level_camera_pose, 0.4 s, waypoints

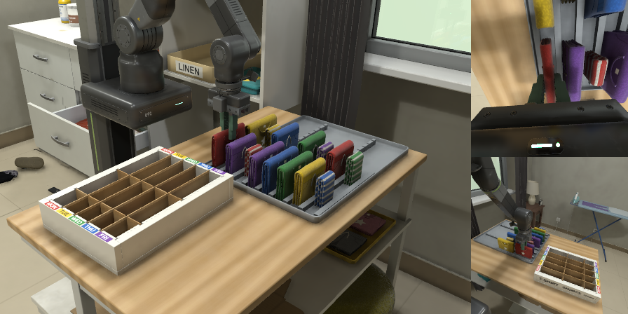R -14 538 1198, 0 100 0, 75 0 -66, 16. Base. Camera 638, 0 45 89, 100 -1 0
R496635549500600500575500434016 B500500500

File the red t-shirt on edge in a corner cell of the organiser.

R494613548500600500575500434011
